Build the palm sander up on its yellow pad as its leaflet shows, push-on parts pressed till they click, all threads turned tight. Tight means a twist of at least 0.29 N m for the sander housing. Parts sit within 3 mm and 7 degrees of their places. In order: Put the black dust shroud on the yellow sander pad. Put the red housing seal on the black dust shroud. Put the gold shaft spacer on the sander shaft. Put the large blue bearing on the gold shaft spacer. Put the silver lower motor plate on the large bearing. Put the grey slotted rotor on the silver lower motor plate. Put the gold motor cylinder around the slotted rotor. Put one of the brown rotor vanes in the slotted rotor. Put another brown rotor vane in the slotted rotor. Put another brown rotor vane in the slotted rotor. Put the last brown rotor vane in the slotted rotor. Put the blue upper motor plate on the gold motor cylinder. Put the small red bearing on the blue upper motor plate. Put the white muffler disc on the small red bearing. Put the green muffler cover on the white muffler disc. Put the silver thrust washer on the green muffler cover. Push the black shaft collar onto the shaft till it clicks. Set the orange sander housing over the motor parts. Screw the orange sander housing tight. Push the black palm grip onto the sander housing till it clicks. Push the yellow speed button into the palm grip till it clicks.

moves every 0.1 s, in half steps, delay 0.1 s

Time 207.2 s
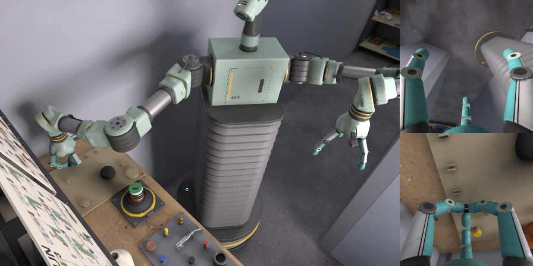C545 R390729428500600499511499401010t500487633i511507633m487507633e457660404 L625673408500600500401500487142t500582647i571459647m429459647e682629447

R621454440502500500500t500511492i485491488m516492488
R623454440
R623454440t500512491i484490486m517491486
R623456440
R623456440t500513491i483490485m518490485e634466476 Le497500496
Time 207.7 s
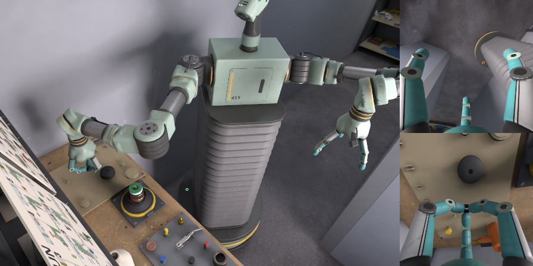C545 R414720416499600500511500401010t500487633i511507633m487507633e483653394 L626673408500600500401500487142t500582647i571459647m429459647e682629447

R623456440e635468484
R623456440t500514490i482489484m520490484e637468494
R623456440t500514489i481489483m520489483
R623458440
R617458443t500515488i480488481m521489481
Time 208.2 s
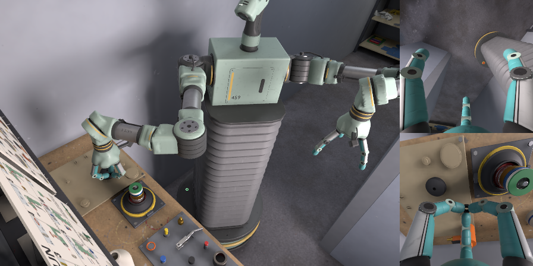C545 R439712403499600500511500401010t500488633i511507633m487507633e511647393 L626673408500600500401500487142t500582647i571459647m429459647e682630447

R608466447
R584486459t500516487i479487480m523488480
R550506476
R521518492t500517486i478487478m524488478
hold
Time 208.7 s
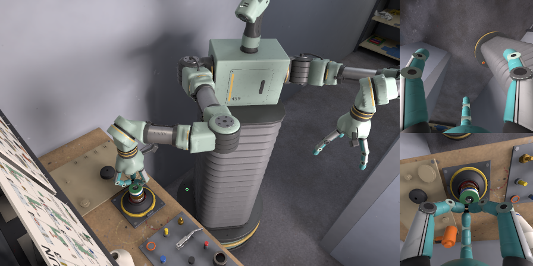C545 R458708394499600501511501401010t500488633i511507633m487507633e527648396 L626673408500600500401500487142t500582647i571459647m429459647e682630447

Rt500518485i477486477m525487476
hold
Rt500519485i476486476m526486475
Rt500519484i475485475m526486474
hold
Rt500520483i474485473m527486472
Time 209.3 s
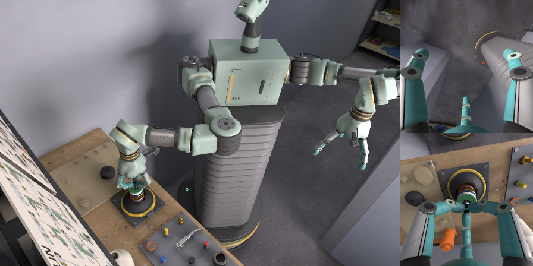C545 R458709394500600500511500401010t500488633i511507633m487507633e527648396 L626673408500600500401500487142t500582647i571459647m429459647e682630447

R496500501
hold
R496500501
hold
hold
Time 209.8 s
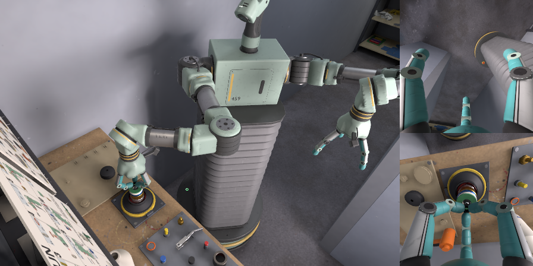C545 R457710394500600500511500401010t500488633i511507633m487507633e527649396 L626673408500600500401500487142t500582647i571459647m429459647e682630447

hold
R498506502
R499514504498500500500
R499520504
R501522504
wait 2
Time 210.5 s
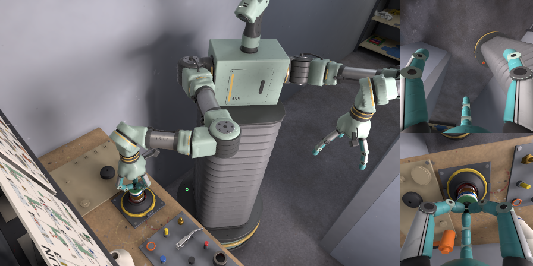C545 R458712394500600500511500401010t500488633i511507633m487507633e527651396 L626673408500600500401500487142t500582647i571459647m429459647e682630447

hold
R496502501
hold
R496498503
R496502503
R496512503
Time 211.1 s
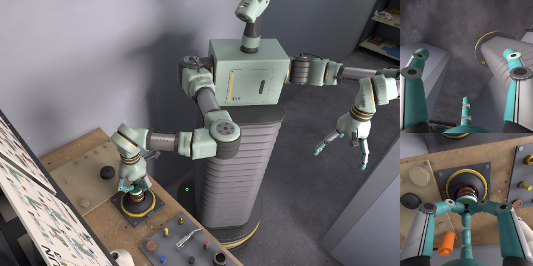C545 R458714394500600500511500401010t500488633i511507633m487507633e527652396 L626673408500600500401500487142t500582647i571459647m429459647e682630447

R496518503
R496524503
R496526503
hold
R496524501
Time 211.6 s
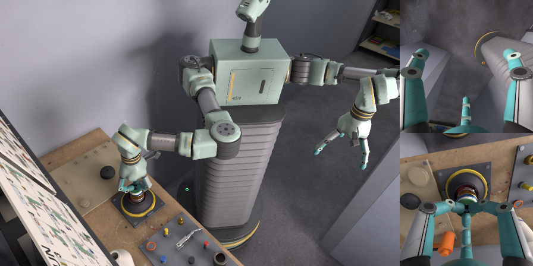C545 R458714394499600499511499401011t500488632i511507633m487507633e527654396 L627673408500600500401500487142t500582647i571459647m429459647e682630447

Ri474484473m527485473
hold
hold
R496514501
R496506501
R496500501
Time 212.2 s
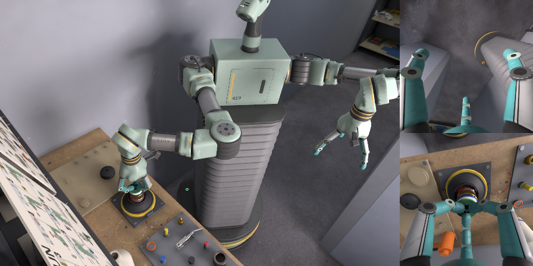C545 R458714394499600499511499401010t500488632i511507633m487507633e527654396 L626673408500600500401500487142t500582647i571459647m429459647e682630446

R496494503
R496492503
R496490503
hold
hold
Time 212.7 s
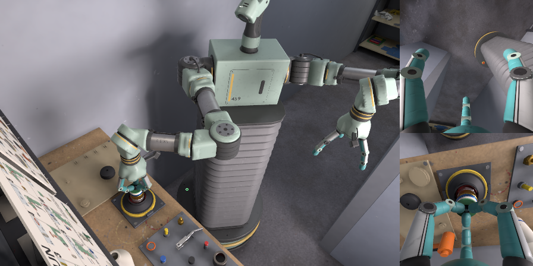C545 R458714394500600500511500401010t500488633i511507634m487507634e527653396 L626673408500600500401500487142t500582647i571459647m429459647e682630447

hold
R496494503
R496496503t500516487i479487480m522488480
Rt500506496i492495494m508495494
Rt500499500i501500500m499500500
Rt500498500i502501500m498501500
Rt500496500i503502500m497502500
Rt500495500i504502500m495503500
Rm498502500
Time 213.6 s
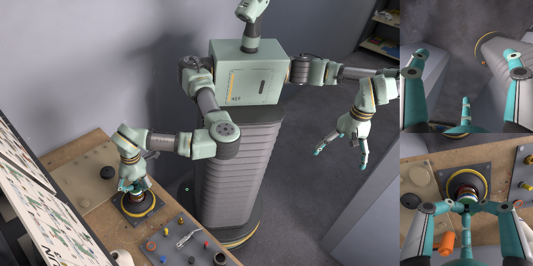C545 R458714394500600500511500401015t500485633i513508634m486508634e527653396 L626673408500600500401500487142t500582647i571459647m429459647e682630447

Ri502501499m500501499
Ri501500499m501500499
hold
hold
R498488502
R498476502
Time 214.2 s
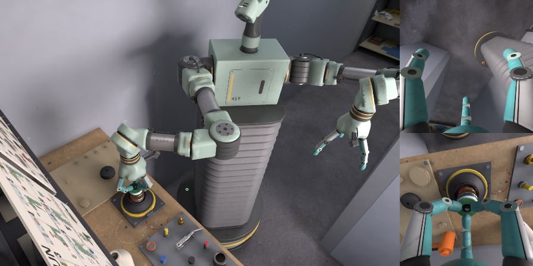C545 R458714394500600500511500401019t500482633i515509633m484509633e527653396 L626673408500600500401500487142t500582647i571459647m429459647e682630447

R498466502
R498464502
R498472502
hold
hold
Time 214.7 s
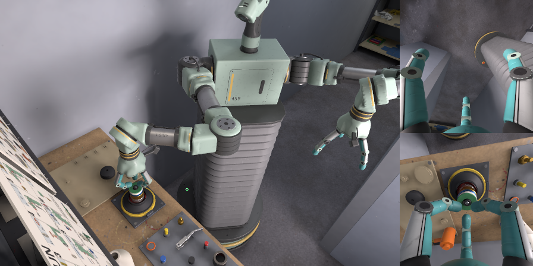C545 R458708394500600500511500401019t500482633i515509633m484509633e527648396 L626673408500600500401500487142t500582647i571459647m429459647e682630447

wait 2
Rt500498502i502501502m498501502
Rt500484511i514508511m487508511
Rt500462516i534520517m466519517
Rt500450512i548528512m452528512
Rt500456504i543525503m457525503
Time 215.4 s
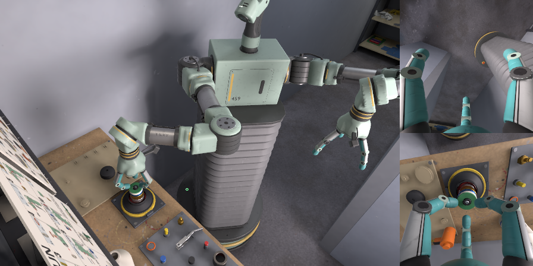C545 R458708394500600500511500401067t500458647i536521648m464521647e527648396 L626673408500600500401500487142t500582647i571459647m429459647e682630447

Rt500469498
hold
Rt500493498
hold
R498492500t500509500i493496500m507496500
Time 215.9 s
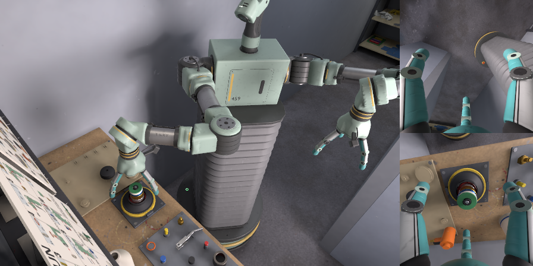C545 R458708394500600500511500401142t500418647i570541647m430541647e527648396 L626673408500600500401500487142t500582647i571459647m429459647e682630447

R496480501t500513500i490494500m510494500
R485470497498502500500m510494500
R468468494496506503500t500508499i492495499m509495499
R445476488493510505500t500505499i491495499m509494499
R419490481489514508500t500505500i491495500m510494500e436506486
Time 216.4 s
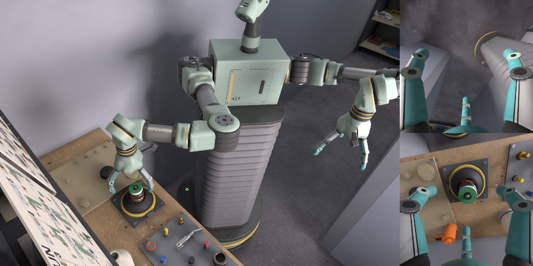C545 R454703393498600498509498400115t500433647i557533647m444532646e524645396 L626673408500600500401500487142t500582647i571459647m429459647e682630447

R399502474485516509500t500506500i490494500m511494500
R385510471484518511500t500507500i489494500m511494500
R378514468482520512500t500508500i490494500m505497500
R374514469482520514500t500508500i496497500m504497500
R374514469482522514500t500508500i497498500m503498500
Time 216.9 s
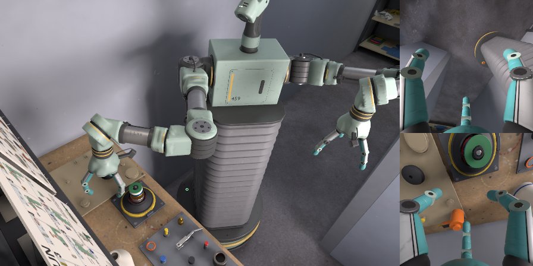C545 R431705386491599489497488401089t500444647i543525647m456525646e506651393 L626673408500600500401500487142t500582647i571459647m429459647e682630447

R374512469482522514500t500508500
R376512469482520514500t500505500i487493499m512493499e406548508
R380512468482520514500t500502500i499500500m501500500
R395510473484518511500t500509499i490495499m509495499
R417508479486514511500t500501500i505503500m495503500
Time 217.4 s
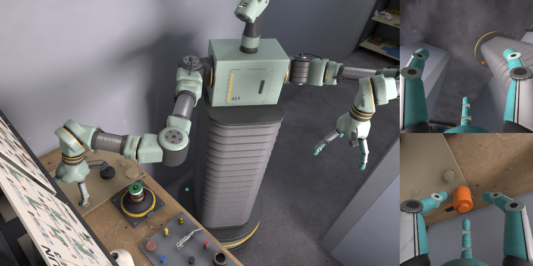C545 R406708379480596480484477404073t500452647i537522646m463522646e487660394 L626673408500600500401500487142t500582647i571459647m429459647e682630447

R442506485489510508500
R464502491493506505500
R479500496
hold
hold
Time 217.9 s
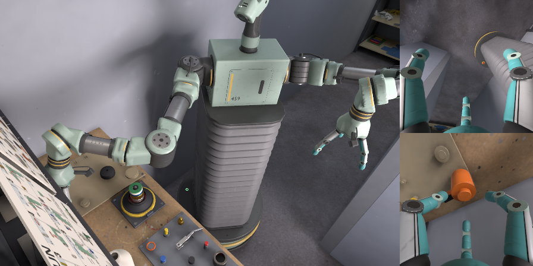C545 R397709377476594477480472406079t500452647i541524646m459524646e480664396 L626673408500600500401500487142t500582647i571459647m429459647e682630447

R498496502
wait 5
R502496502
hold
R505496503
R503496504
hold
hold
